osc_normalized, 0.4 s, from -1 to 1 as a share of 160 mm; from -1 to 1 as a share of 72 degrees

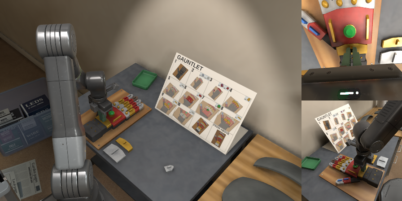R 366 286 55, 0 0 -100, 5 -100 0, 5. Base. Camera -113 -556 1057, 49 53 -69, 73 -68 0

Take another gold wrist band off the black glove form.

[0.013, -0.033, 0.116, 0.000, 0.000, 0.000, 1.00, 0.000, 0.000, 0.000]
